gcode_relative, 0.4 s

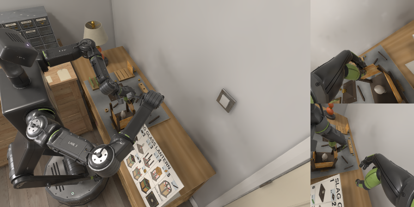R 523 -262 343, 0 1 -100, 65 76 1, 41, tips 15 19 124, 24 75 126, 6 75 125, -10 41 66, -22 39 59. L 483 -89 217, 9 2 -100, -99 -8 -9, 0, tips 15 -40 124, 25 -52 126, 7 -54 125, -10 -40 61, -20 -38 55. Base. Camera 192 -756 1130, 36 51 -78, 86 -50 8

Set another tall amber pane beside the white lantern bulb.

T1 G91 G1 X0.0 Y0.0 Z0.0 A0.0 B0.0 C0.0 S41.4
T2 G91 G1 X1.1 Y0.2 Z-53.3 A0.0 B0.0 C0.0 S0.2
